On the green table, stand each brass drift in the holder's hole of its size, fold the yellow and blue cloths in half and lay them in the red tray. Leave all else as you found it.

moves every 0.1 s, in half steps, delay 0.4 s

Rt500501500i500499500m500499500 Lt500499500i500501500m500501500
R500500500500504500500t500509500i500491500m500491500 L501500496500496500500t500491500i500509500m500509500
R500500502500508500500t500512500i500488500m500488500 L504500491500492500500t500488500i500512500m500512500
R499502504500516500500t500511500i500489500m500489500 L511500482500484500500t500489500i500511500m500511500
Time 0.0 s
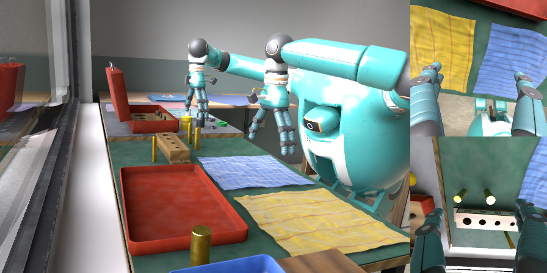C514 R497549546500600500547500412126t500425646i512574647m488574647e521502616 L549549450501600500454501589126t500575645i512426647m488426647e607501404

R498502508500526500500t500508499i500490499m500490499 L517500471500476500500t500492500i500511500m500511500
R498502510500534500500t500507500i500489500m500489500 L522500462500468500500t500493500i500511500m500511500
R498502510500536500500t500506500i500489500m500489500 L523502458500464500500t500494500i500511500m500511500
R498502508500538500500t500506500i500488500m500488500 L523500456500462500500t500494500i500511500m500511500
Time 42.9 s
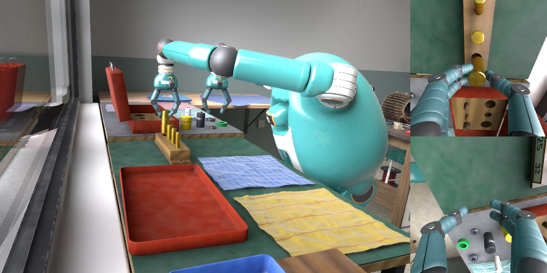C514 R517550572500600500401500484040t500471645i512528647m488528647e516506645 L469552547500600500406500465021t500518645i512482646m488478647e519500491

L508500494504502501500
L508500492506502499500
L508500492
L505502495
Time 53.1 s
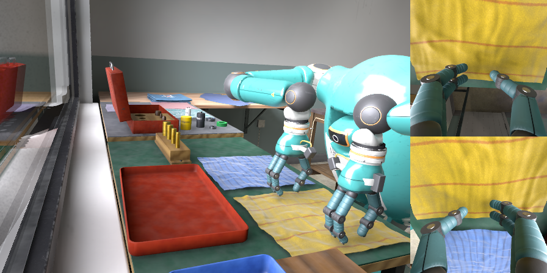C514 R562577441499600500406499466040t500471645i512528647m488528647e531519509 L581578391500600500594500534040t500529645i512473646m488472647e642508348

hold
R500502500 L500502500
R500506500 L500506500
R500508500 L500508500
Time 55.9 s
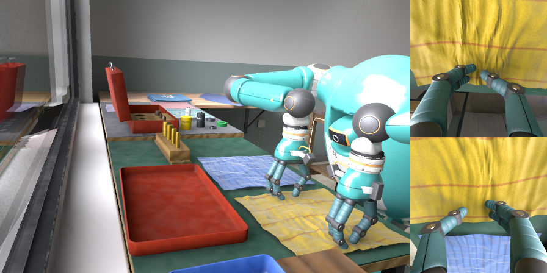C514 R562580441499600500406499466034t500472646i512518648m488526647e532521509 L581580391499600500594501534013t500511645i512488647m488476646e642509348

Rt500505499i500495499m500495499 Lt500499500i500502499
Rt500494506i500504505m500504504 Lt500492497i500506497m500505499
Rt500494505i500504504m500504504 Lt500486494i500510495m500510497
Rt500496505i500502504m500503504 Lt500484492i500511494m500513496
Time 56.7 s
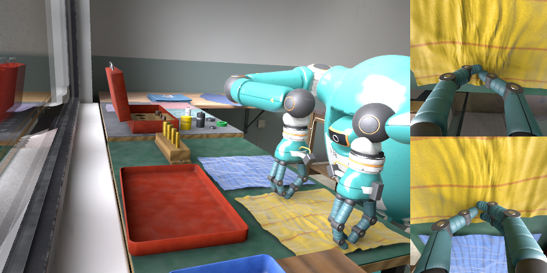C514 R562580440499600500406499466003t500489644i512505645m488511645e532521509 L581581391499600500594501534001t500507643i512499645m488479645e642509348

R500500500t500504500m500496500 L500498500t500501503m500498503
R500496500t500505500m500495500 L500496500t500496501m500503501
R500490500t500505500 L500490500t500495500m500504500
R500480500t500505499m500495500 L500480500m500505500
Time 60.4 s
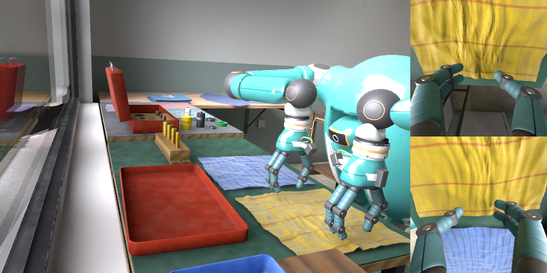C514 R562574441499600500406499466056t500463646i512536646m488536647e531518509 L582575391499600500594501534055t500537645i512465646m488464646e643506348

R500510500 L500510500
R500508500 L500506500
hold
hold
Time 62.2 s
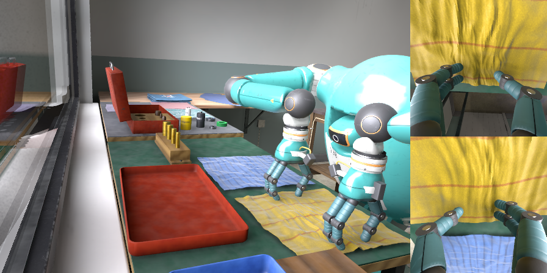C514 R562580441499600500406499466056t500463645i512536646m488536646e532522509 L582581391499600500594501534056t500537645i512464647m488464646e643509348

Li500499501
hold
R498508500500500498500 Li500498500
L500506500i500498500m500498501
R500506500
Rt500500501
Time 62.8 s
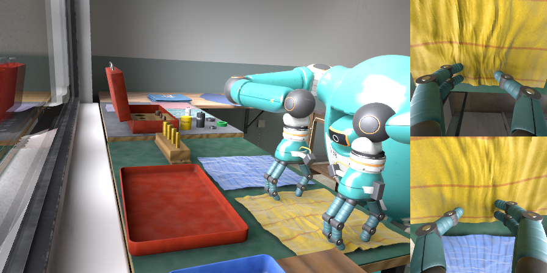C514 R562580441499600500406499466056t500463645i512536646m488536646e532522509 L582580391500600500594500534055t500537646i512465647m488465646e642509348

Ri500500501
hold
Rm500500501 Li500500501
R500508500500500498500 Li500501500
R500506500t500499500
Lm500497501
hold
Lt500500499
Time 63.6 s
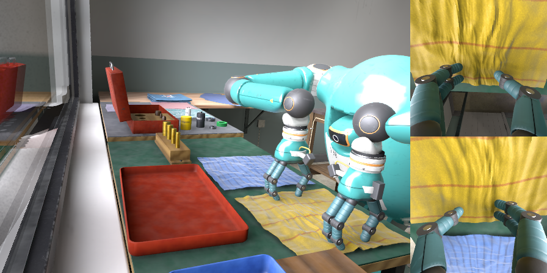C514 R562580441500600500406500466056t500463646i512536647m488536647e532522509 L582580391500600500594500534056t500537646i512464647m488465647e642509348

Lm500497500
Rt500500499m500501500 Lm500496500
Rt500509500i500491500m500492500 Lt500491500i500508500m500508500
Rt500512500i500488500m500488500 Lt500488500i500512500m500512500
Rt500512500i500488500m500488500 L502506500t500488500i500512500
R504508501t500506500i500500499m500487500 L504508501t500489500i500512500m500500499
Rt500506499m500500499 Lt500491498i500506498m500509498
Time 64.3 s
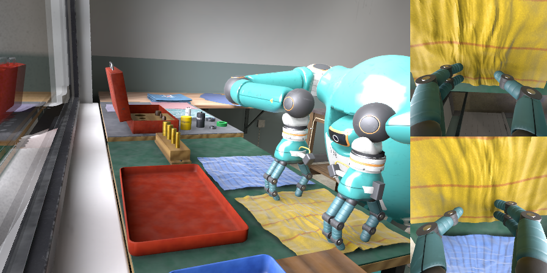C514 R562580441500600500406500466056t500463646i512536647m488536647e532522509 L582581391500600500594500534056t500537645i512464647m488465646e642509348

Rt500506499i500495499m500494499 Lt500482494i500513496m500519496
Rt500515495i500485497m500486496 Lt500476489i500520493m500525494
R504506501t500522491i500477495m500478495 Lt500480491i500520494
R504506501501500496500t500521490i500480494m500476494 L502502500t500488496i500514496m500513497
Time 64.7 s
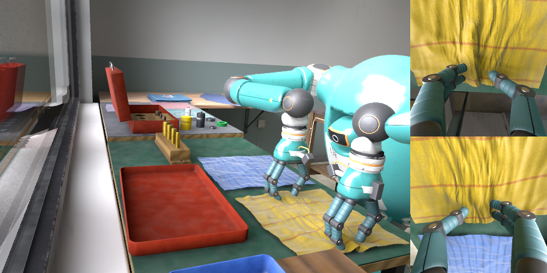C514 R562580440500600500406500466039t500474646i512528647m488531647e532522509 L582580391499600500594501534038t500526645i512475647m488468647e642509348

Rt500514494i500485496m500482496 Lt500498502i500505500m500504500
Rt500504500i500494499m500492499 Lt500503504i500501502m500500502
Rt500498503i500498501m500499501 Lt500505504i500500502m500499502
Rt500496504i500500502m500501502 Lt500505504i500499501m500498502
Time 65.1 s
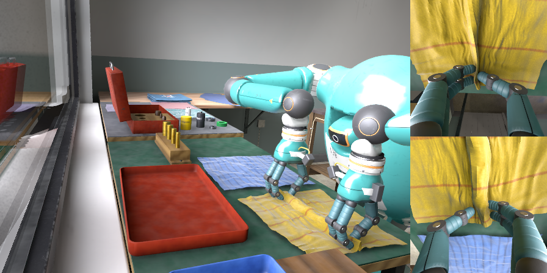C514 R562580440500600500406500466016t500488642i512518644m488524645e532522509 L582581391500600500594500534000t500504637i512490642m488489642e642510348

Rt500495504i500501502m500503502 Lt500505503i500499501
Lt500503502
Rt500499502m500501502
Rt500499501m500502501 Lt500502502i500498502m500497502
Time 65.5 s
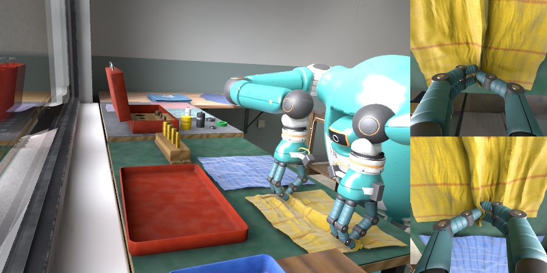C514 R562581440501600500406501466000t500496639i512510643m488511643e532523509 L582581392500600500594500534000t500505640i512491644m488490644e642510348

Li500498501
Rt500505498i500496499m500498499 Lt500497499i500502500m500501500
Rt500511495i500492497m500493498 Lt500490496i500507498m500507498
Rt500512495i500491497m500492498 Lt500488495i500510497m500509497
hold
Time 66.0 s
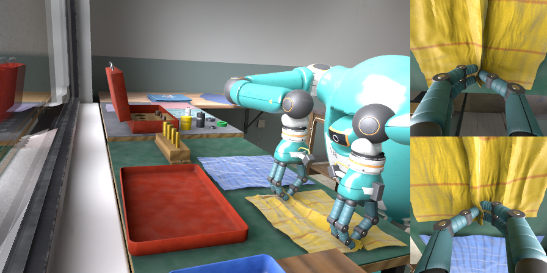C514 R562581440501600500406501466002t500492643i512510645m488511644e532523509 L582581392500600500594500534002t500509643i512491645m488490644e642510348

Ri500492497m500492497 Lt500490495i500509496m500508497
Rt500510495i500491497m500492497 Lt500489495i500510496m500508497
hold
hold
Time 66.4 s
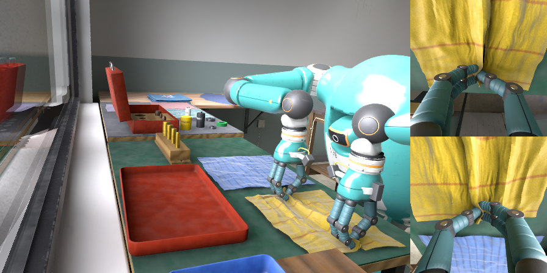C514 R562581440501600500406501466000t500496642i512508644m488510644e532523509 L582581391500600500594500534000t500506643i512492645m488492644e642510348

R502498500 L502500500m500509497
R502492500 L502494500
R500482500 L502482500
R500472500 L500472500t500489494i500511496
R500464500 L500464500t500488494m500509496
R500460500 L500460500
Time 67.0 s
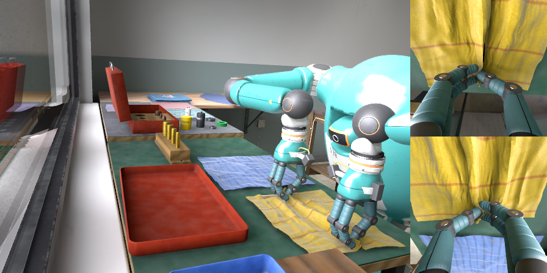C514 R562581440501600500406501466000t500496642i512508645m488509644e532523509 L582581391500600500594500534000t500506643i512492645m488492645e642510348

R500464500 L500464500
R500474500 L500474500
R500486500 L500484500
R500492500 L500492500
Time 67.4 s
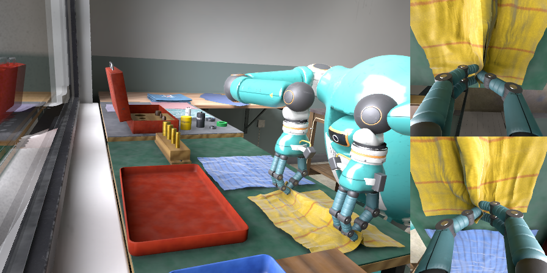C514 R562575441501600500406501466000t500496643i512508645m488509644e531520509 L582575391500600500594500534000t500506643i512493645m488493645e643507348

hold
hold
hold
R496488501 L496488501
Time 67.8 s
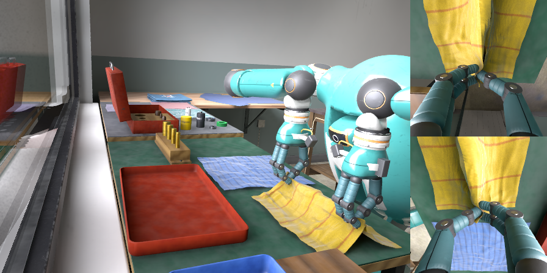C514 R562569440501600500406501466000t500496643i512508645m488509644e531516509 L582569391500600500594500534000t500506643i512493646m488493645e643505348

R489472501500500502500 L489470501500500502500
R481448503499500504500 L481446503499500504500
R474430504499500504500 L474430504499500504500
R470420505499500506500 L468418504499500506500
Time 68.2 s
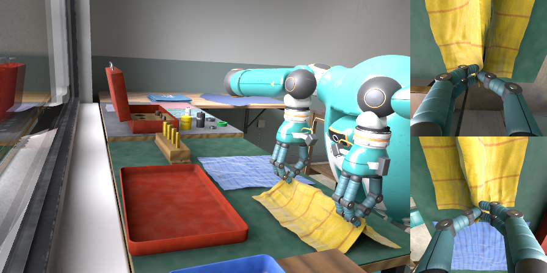C514 R562569440501600500406501466000t500496642i512508645m488509644e531516508 L582569391500600500594500534000t500506643i512493646m488493645e643505348

R464420505498500508500e501430513 L462418505499500506500
R449428508498502510500e501422523 L447428507498500508500
R432442510497502512500e499442529 L428442509497502512500
R417468512495502513500 L413468511494502515500
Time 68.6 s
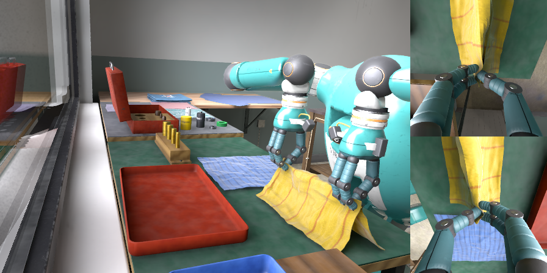C514 R559558441499600500406499466000t500496642i512508645m488509644e531510510 L578558392498600499594502534000t500506643i512493646m488493645e640503349

R408482512494502517500 L400482513494500517500
R404492515496502517500 L396492513494500517500
R404492515494500517500 L398492512494502517500
R404494515493500519500 L398492512493502519500
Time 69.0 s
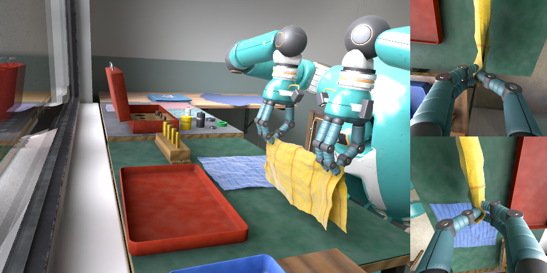C514 R547543443492600498406492467000t500496642i512508645m488509644e530497514 L567543393492600498594509533000t500506643i512493646m488493645e630502350

R404494515493502519500 L396492512493502519500
R404492513493502519500 L396492512493502519500
R403492511493502519500e497496522 L399494508493500519500
R403494503495502519500 L399496502493500519500e453498534
